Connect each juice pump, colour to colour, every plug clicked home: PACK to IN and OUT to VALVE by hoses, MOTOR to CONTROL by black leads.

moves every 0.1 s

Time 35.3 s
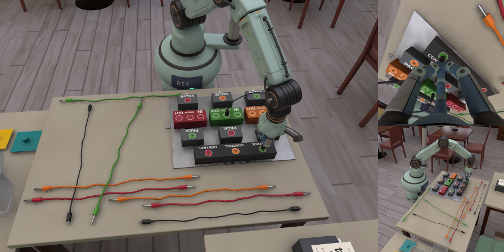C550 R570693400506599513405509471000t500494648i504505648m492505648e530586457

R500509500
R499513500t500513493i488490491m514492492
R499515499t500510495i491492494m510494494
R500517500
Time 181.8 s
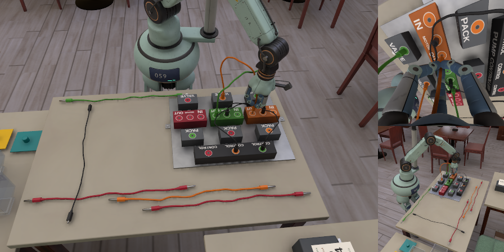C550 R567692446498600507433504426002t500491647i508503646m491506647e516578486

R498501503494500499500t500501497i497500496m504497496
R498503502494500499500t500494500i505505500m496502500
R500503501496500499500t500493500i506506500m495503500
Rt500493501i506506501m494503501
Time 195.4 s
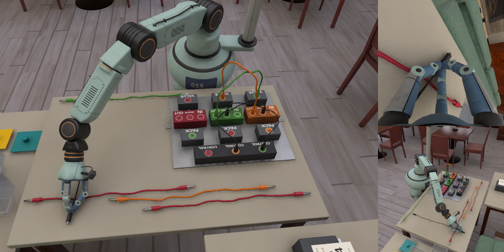C550 R408715346497564423412462471001t500493648i508505647m493506649e458629449

R500495500t500515491i483489489m520486486
R500490500t500516491i483490489m521486485
R500487500t500510495i491495495m514490491
R500484500t500507496i496497498m510493494
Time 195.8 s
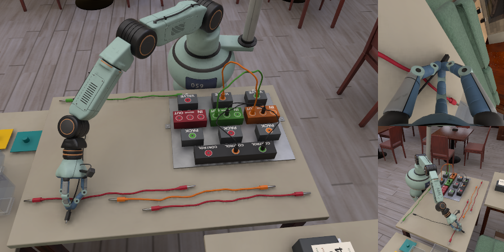C550 R408710346497564423412462471000t500494647i504503645m494505648e458626450

R500482500
R500488500
hold
hold
hold
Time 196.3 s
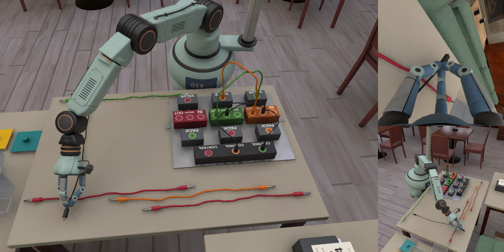C550 R408706346497564424412462471000t500493647i505503645m494505648e459622450

hold
hold
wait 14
R512487505504498501500
R524474510509496503500
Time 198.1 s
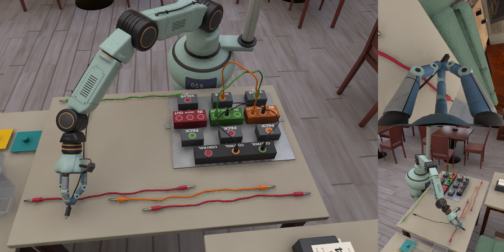C550 R411703348498567426413462468000t500493647i504503645m494505648e460619450

R534468513513494504500
R540470515515493504500
R543474516516492505500
R545478518517492505500
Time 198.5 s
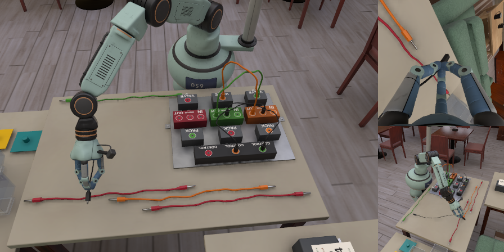C550 R428691355499581442420464451000t500493647i504503645m494505648e471599452

R547482518517493504500
R548484518516493504500
R547485518516493505500
R548484518517492505500
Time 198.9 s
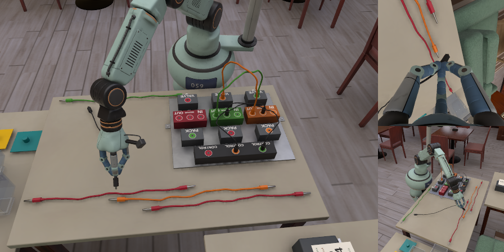C550 R449684364498592462429472436000t500493647i504503645m494505648e484586454

R548484518517492504500
R547485518517493504500
R547485518516493504500
R548485518516493505500
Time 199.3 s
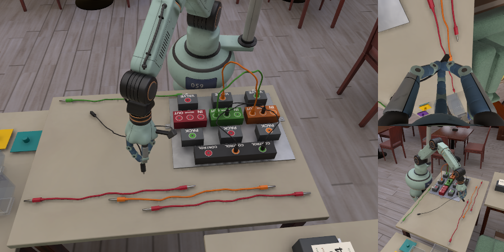C550 R469678372494599484438484423000t500493647i504503645m494505648e496579456

R549486519517493505500
R549488519517493504500
R549490518516492504500
R549492518516492505500
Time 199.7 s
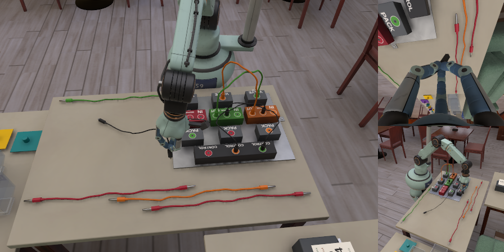C550 R490673381487599506448498414000t500493647i504503645m494505648e507576456

R550493519516493505500
R550495519517493504500
R550497519517493504500
R548502518516493505500
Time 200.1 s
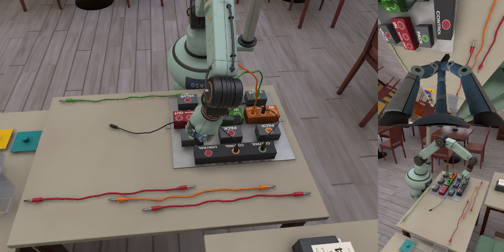C550 R509671389479594525456514411000t500493647i505503645m494505648e518579453

R540517515516493505500
R528533510515493504500
R515538505512495503500
R505533502507497501500
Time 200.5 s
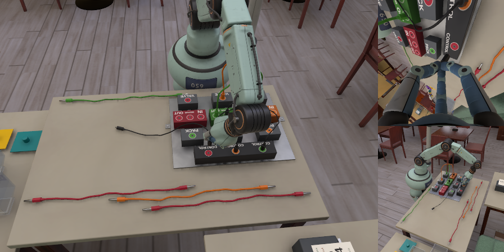C550 R521682394469586542463530412000t500493647i505503645m494505648e527590445

R501524501503499500500
R500516500
R500508500
hold
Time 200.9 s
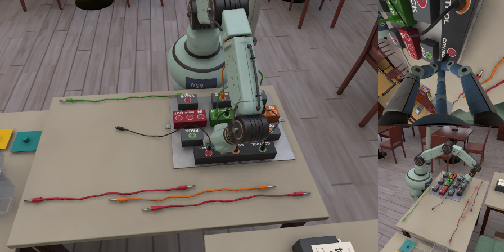C550 R522690395469584544464532412000t500493647i505503645m494505648e528595442

hold
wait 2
R499503498
R498505497
R499505498
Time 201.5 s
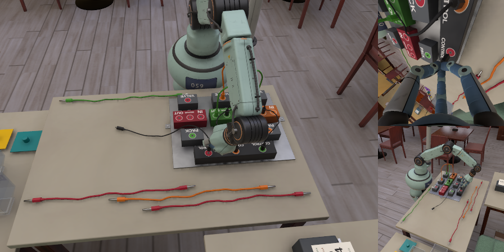C550 R521691394469584544464532412000t500493647i504503645m494505648e527596441

R500504500
R500504500
R500503500
R500502500
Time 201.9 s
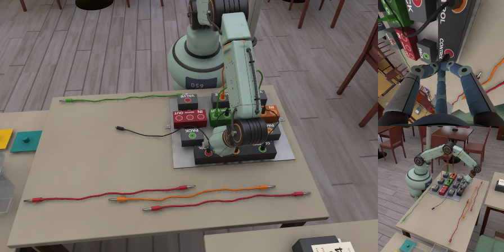C550 R521692394469584544464532412000t500493647i504503645m494505648e527597441

R500502500
R500502500
R500502500
R500503500
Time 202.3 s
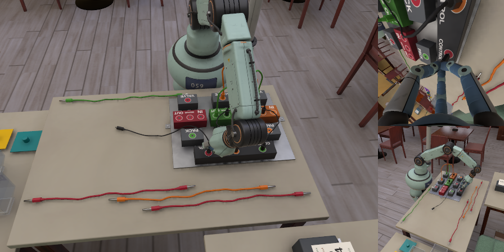C550 R521693394469584544464532412000t500493647i504503645m494505648e528598440

R500504500
R500504501
hold
hold
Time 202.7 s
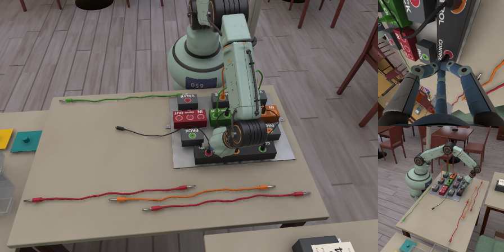C550 R521694394469584544464532412000t500493647i504503645m493505648e528598440

hold
hold
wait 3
R499501501493500496500
R498501503487500491500
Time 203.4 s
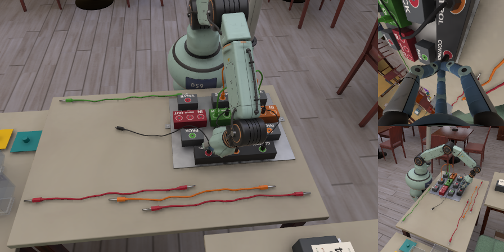C550 R521694394469585543464531412000t500493647i504503645m493505648e527595442

R498500505485500489500
R498500504485500489500
R499500503484500488500
R499500503485500489500
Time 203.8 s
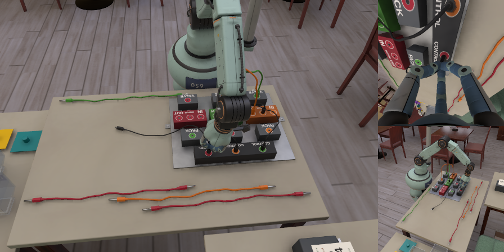C550 R521693395486597519469514406000t500493647i504503645m494505648e522581451

R499501502491500493500
hold
hold
hold
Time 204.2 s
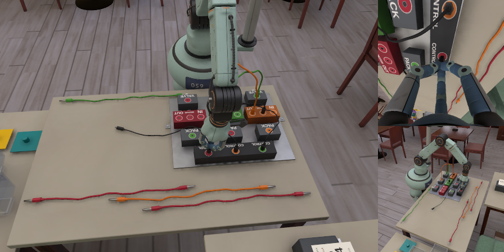C550 R521693395492599512470509405000t500493647i504503645m493505648e520577455

R500506500
R500510500
R500512500
R500515500
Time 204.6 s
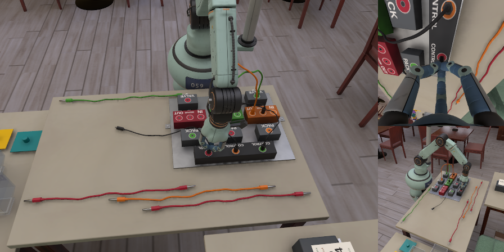C550 R521694395492599511470508405000t500494647i504503645m493505648e520578454

R499517501
R499518501
R500517501
hold
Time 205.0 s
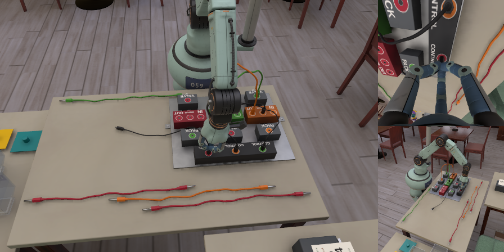C550 R521696395492599511470508405000t500493647i503503644m493505648e520578453

hold
hold
hold
Rt500510496i497498499m513491493
R500512500t500509496m512491493
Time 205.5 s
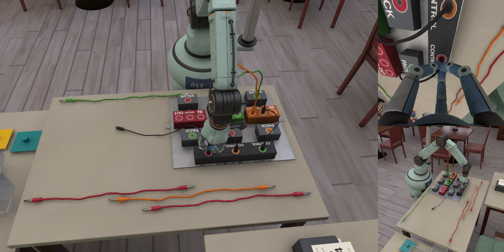C550 R521697395491599511470508405000t500492647i502502643m492506648e520579453

R500508500t500503498i502501501m505495496
R500504500t500494499i510505503m497500498
R500501500t500490499i513507503m493502498
R500496500t500490500i511506502m492503499
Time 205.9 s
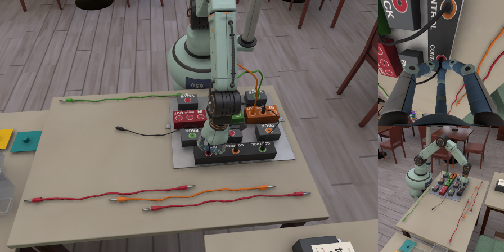C550 R521697395492599512470509405012t500485646i512507646m488507646e520579453

R500488501t500495500
R500480501499500500500m497501500
R499472500498501499500
R498467500496505497500
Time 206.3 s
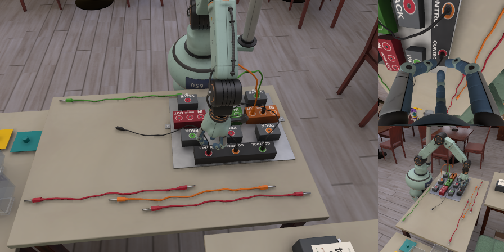C550 R521688395492599510469507405020t500482646i516509646m484509646e520574458

R496471502492510494500
R493476504489515492500
R486478508487520490500
R479481510486523490500
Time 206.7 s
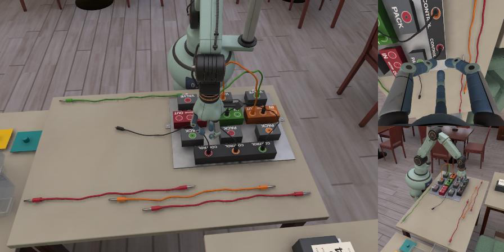C550 R517676397506599492446497416020t500482646i516509646m484509646e515564470

R473487513487526490500
R470494514488528491500
R470498514489528493500
R469500515490529495500
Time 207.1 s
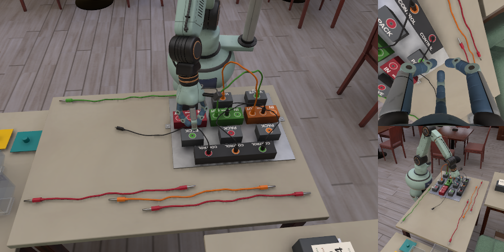C550 R504673402511595470415493447020t500482646i516509646m484509646e511557483

R468500516490530496500
R469500515490529497500
R468501515490529499500
R468503516491530501500
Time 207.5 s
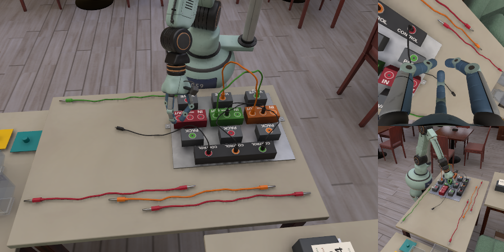C550 R489673408497589454401492491020t500482646i516509646m484509646e510554492

R467505516492530502500
R466508516493530503500
R466513515495530504500
R467519514497530505500
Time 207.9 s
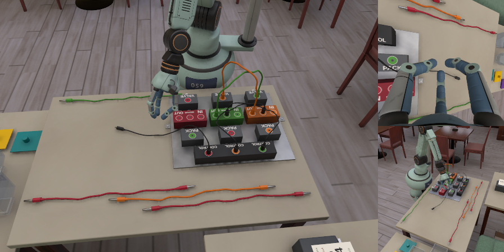C550 R476676414475584452405490531020t500482646i516509646m484509646e509553492

R468524514499530506500
R469527513501530508500
R470528512503530509500
R470529512504530511500
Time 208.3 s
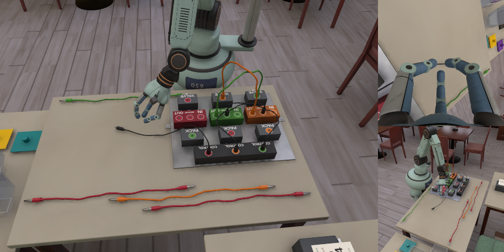C550 R460686421448580470431481569020t500482646i516509646m484509646e506560478

R471527510504529512500
R472527509504528512500
R476525507504526511500
R480524506504523510500
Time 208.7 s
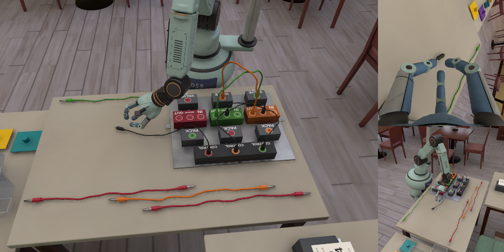C550 R446698427428569505474466591020t500482646i516509646m484509646e502574459

R485523505504517507500
R489521503503511505500
R493518501
R497514500500502501500
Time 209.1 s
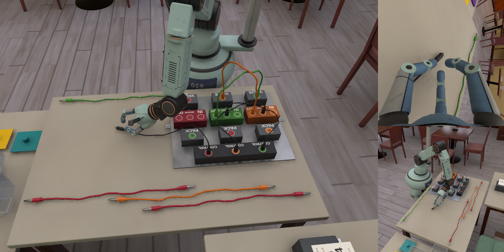C550 R442707429426564518490462592020t500482646i516509646m484509646e499586449

R500507500500500500500
hold
hold
hold
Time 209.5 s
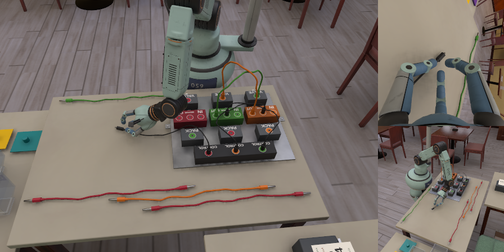C550 R442708429426564518490462592020t500482646i516509646m484509646e498588448

R496506501500502500500
R492512502500503500500
R492514502500503500500
R495512501500502500500
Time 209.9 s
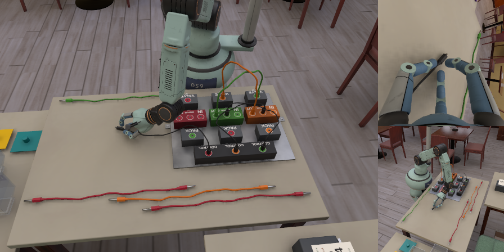C550 R439713429426564521493462592020t500482646i516509646m484509646e496591446

R499509500
R500506500
R500503500
Rm501500501
Rt500501500i496498498m503498499
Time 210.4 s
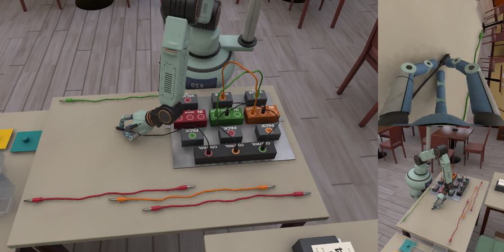C550 R439714429426564521494462592019t500483646i516509646m485509646e496593444

Rt500505498i491495496m508495496
R500502501t500510496i486492493m513492493
R500502500t500513494i484491491m515491491
R500502500t500510495i487493492m512493493
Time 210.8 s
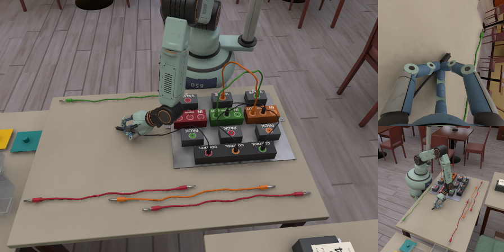C550 R439715429426564521493462592000t500491643i506503642m493503642e495594444

R500502500t500504498i494497497m506497497
R500502500t500500501i499500501m501500501
R500502500m501500500
Rt500502500i497499499m503499499
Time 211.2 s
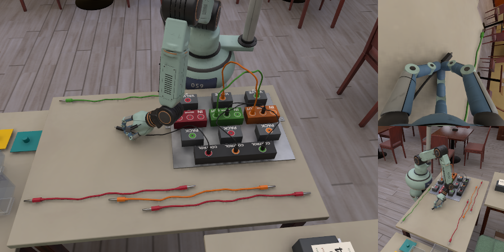C550 R439716429426564521494462592000t500492643i506504643m493504643e495594444

Rt500504499i494496497m506496497
R500501501t500505498i492495496m508495496
R500498501t500507497i490494494m510494494
R500494501t500509495i488493492m512493492
